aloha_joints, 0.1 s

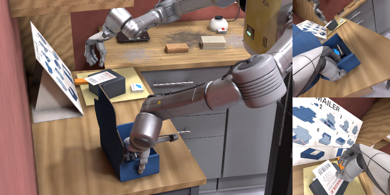R joints 34 56 -40 114 28 -100 93, 632 -384 148, 0 1 -100, 69 -72 -1, 26, tips 15 30 134, 25 72 136, 6 72 135, -11 72 131. L joints 72 58 -95 96 120 -33 -57, 610 207 37, 0 0 -100, -8 100 0, 4, tips 17 -42 133, 25 -61 135, 6 -62 134, -11 -62 131. Torso joints 863. Base. Camera 896 1332 911, -23 -85 -47, -96 27 -1
[1.259, 1.015, -1.658, 1.670, 2.095, -0.579, -0.995, 0.04, 0.017, -0.042, 0.133, 0.025, -0.061, 0.135, 0.006, -0.062, 0.134, -0.011, -0.062, 0.131, 0.599, 0.979, -0.697, 1.985, 0.494, -1.750, 1.619, 0.25, 0.015, 0.030, 0.134, 0.025, 0.072, 0.136, 0.006, 0.072, 0.135, -0.011, 0.072, 0.131, 0.863, 0.000, 0.000, 0.000]

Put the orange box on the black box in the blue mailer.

[1.258, 1.013, -1.657, 1.668, 2.095, -0.578, -0.996, 0.00, 0.010, -0.071, 0.120, 0.022, -0.046, 0.129, 0.006, -0.054, 0.131, -0.011, -0.057, 0.129, 0.623, 0.958, -0.700, 1.917, 0.490, -1.822, 1.713, 0.29, 0.015, 0.027, 0.134, 0.025, 0.075, 0.136, 0.006, 0.075, 0.135, -0.011, 0.075, 0.131, 0.863, 0.000, 0.000, 0.000]
